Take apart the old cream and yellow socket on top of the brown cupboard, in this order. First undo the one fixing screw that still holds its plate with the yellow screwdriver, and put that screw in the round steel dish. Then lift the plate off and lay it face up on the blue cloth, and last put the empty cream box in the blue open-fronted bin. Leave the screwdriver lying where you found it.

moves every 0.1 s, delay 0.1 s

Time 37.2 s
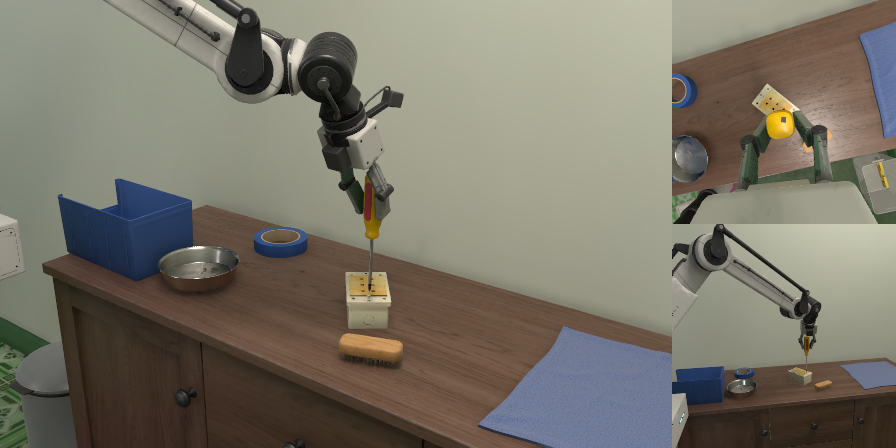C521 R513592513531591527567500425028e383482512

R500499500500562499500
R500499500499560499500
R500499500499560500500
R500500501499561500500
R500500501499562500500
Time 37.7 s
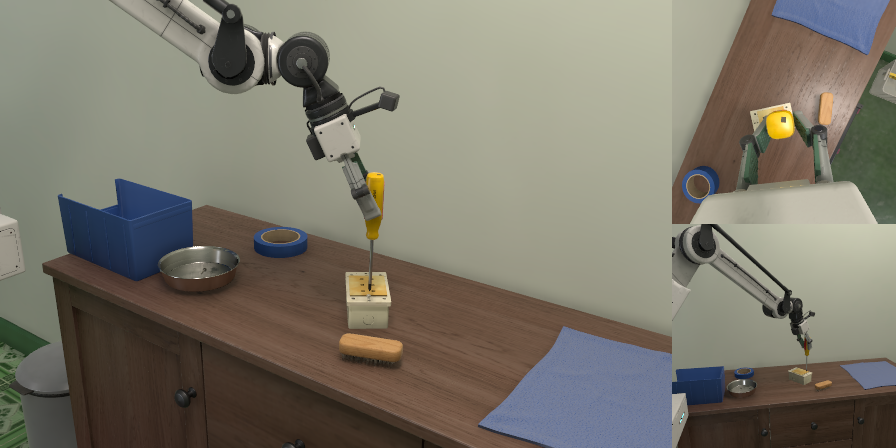C521 R512592513541591494485500401028e377476520

R500500501499564500500
R500500500499567500500
R500500500499570500500
R500500501499572500500
R500500501499570501500
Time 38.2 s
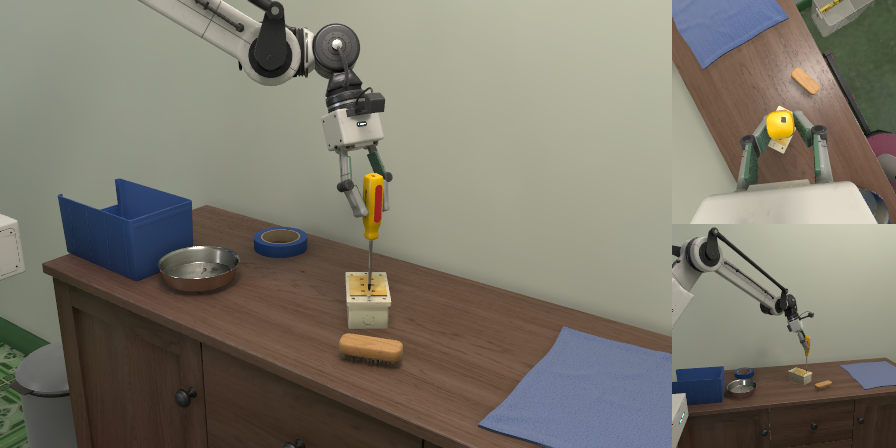C521 R512592513519591464412500453028e385482528

R500500501499560501500
R500500500499545501500
R500500500499526500500
hold
hold
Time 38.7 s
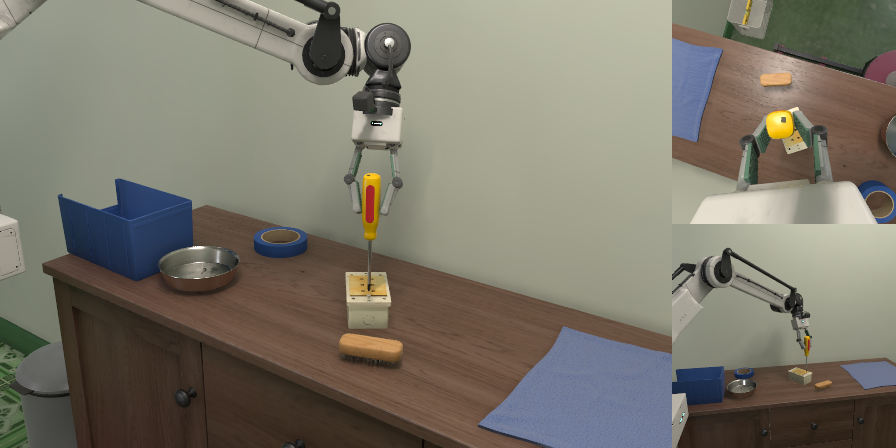C521 R512592514491591459402499521028e398497530

hold
hold
R500502500
R500504500
R500507500
R500509500
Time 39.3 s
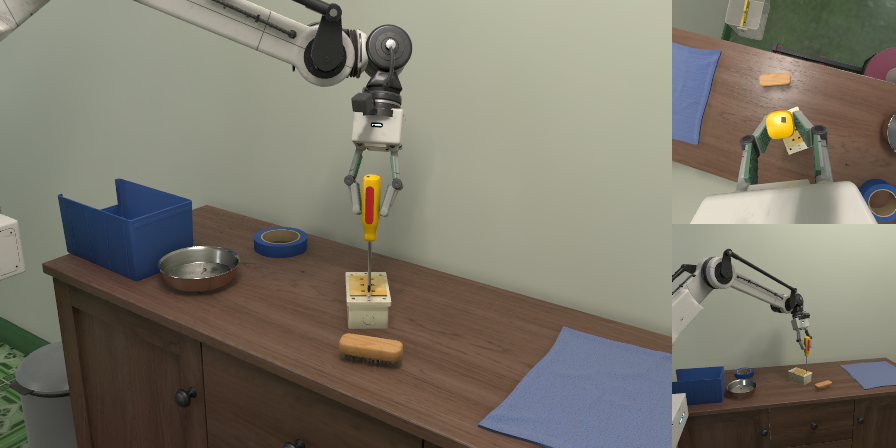C521 R512593514491591459402500522028e398497530

R500509500
R500507500500498501500
R499506500500490501500
R499506500501479501500
R498506499501463501500
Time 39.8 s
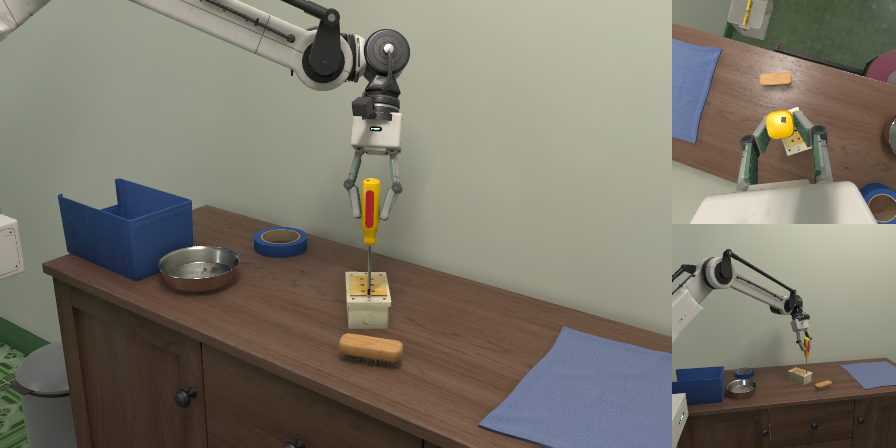C521 R512594514493590458401500517028e398498530

R499506499501449501500
R500506499501441501500
R500506499500437501500
R501506498500436501500
R501506498500436501500
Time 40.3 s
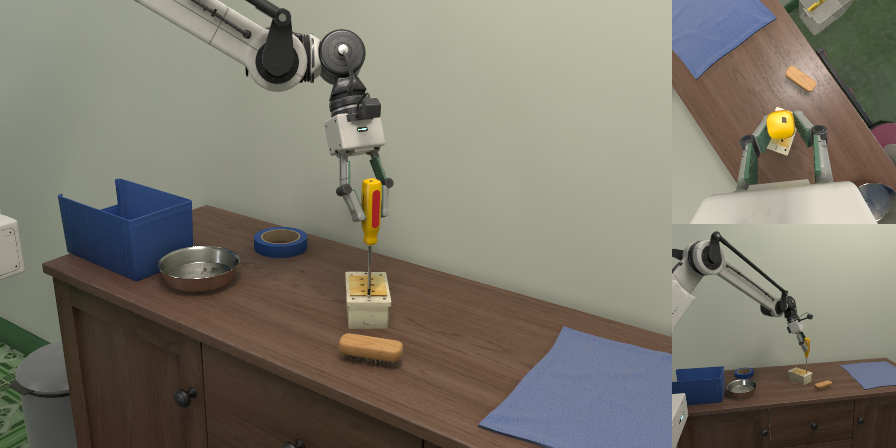C521 R512594514519591462411500454029e387485529

R501505499500437501500
R501505499500438501500
R502505499500438501500
R502505499500438501500
R502505499500438501500
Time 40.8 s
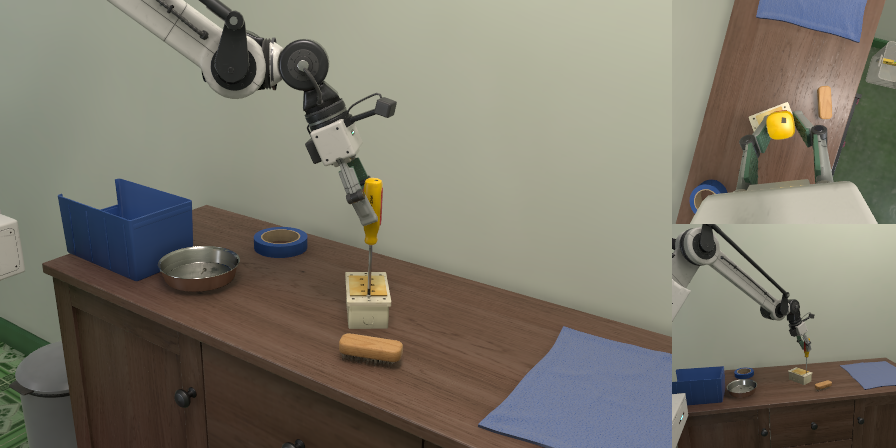C521 R512594513541591494488499401028e379477522

R502505499500437500500
R502505500500436500500
R502505500500435500500
R502505500500435500500
R502505500500435500500
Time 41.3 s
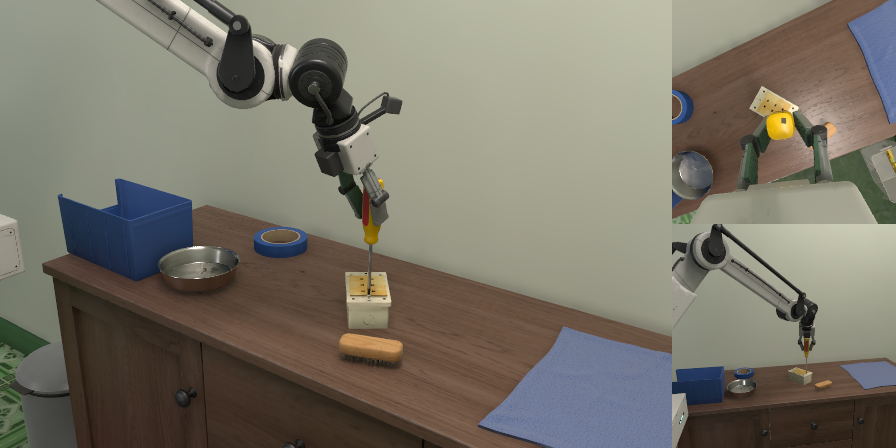C521 R512594513530591529569500428028e382481513

R502505500500436500500
R501505501501436499500
R501505501501436499500
R501505501501435499500
R501505502500435500500
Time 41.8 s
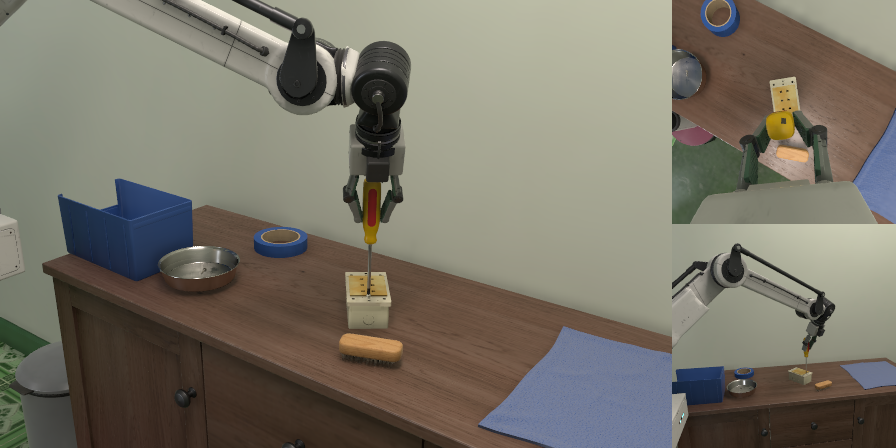C521 R512594513499591542600500501028e396496508

R501505502500435500500
R501505502501436500500
R500505502501437500500
R500505502501444500500
R499506502501454500500
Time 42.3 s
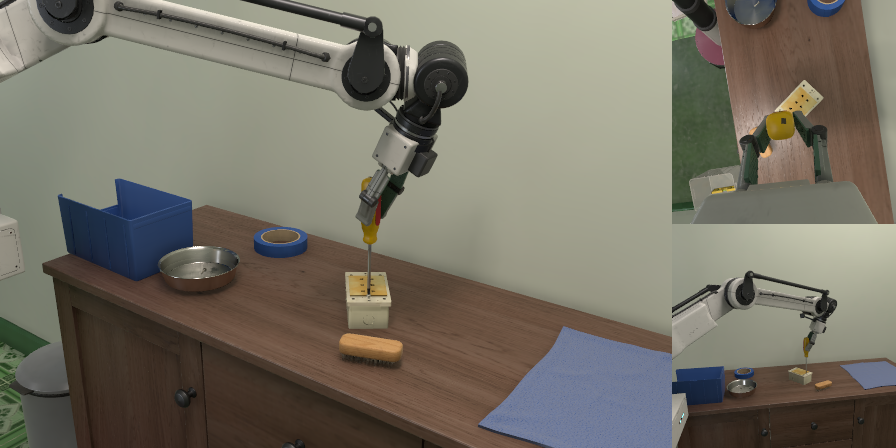C521 R513594513464591522554500584028e409516512

R500506501501470500500
R500505501501484500500
hold
hold
hold
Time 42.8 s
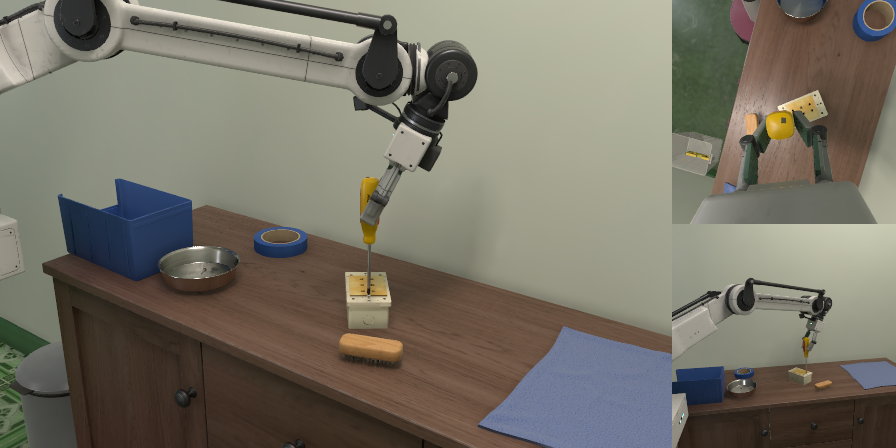C521 R513594514459591510523500597028e412522516

R500503501
R500500500
R500497500
R500494500500501500500
R499492500500511500500
R499493500500525500500
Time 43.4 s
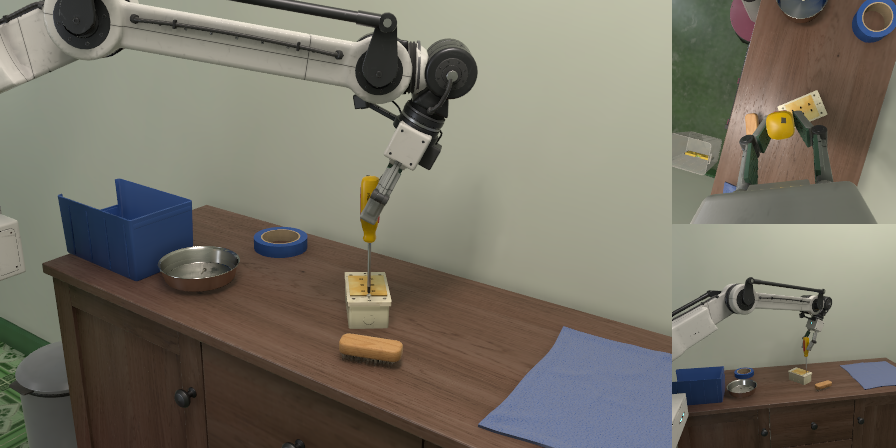C521 R513593514459591510523500597028e412521516

R499496500500544499500
R499498500500560499500
R499499500500570499500
R499499500501574500500
R500499500501575500500
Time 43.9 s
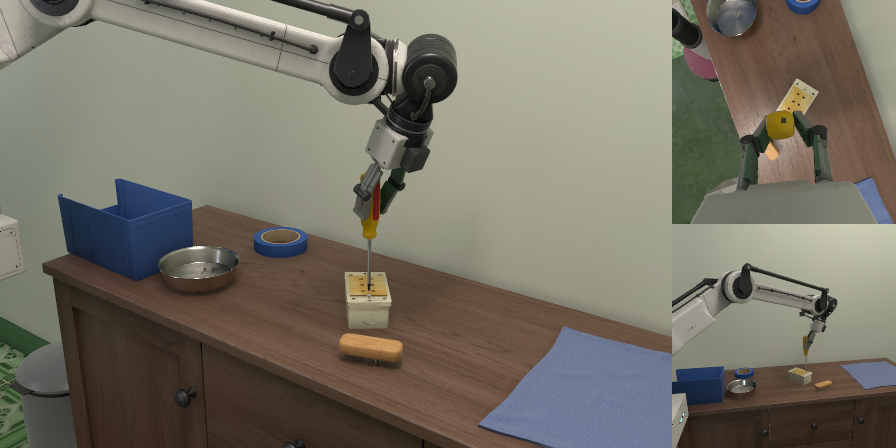C521 R512592514476591533581500559028e406510511

R500499500501575500500
R500499500500575499500
R500498500500575499500
R500498499500573500500
R500499500500571500500
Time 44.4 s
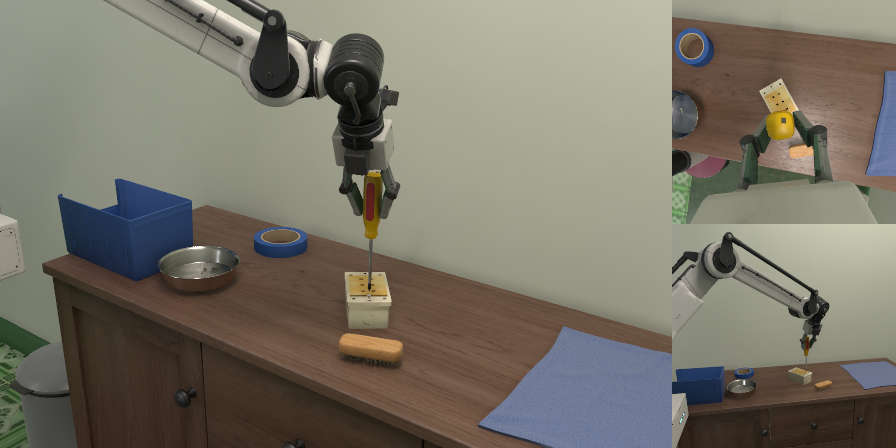C521 R513592514514591539594500467028e389488509

R500499500500568500500
R500499500499565499500
R500499500499563499500
R501499500499562500500
R501500500499561500500
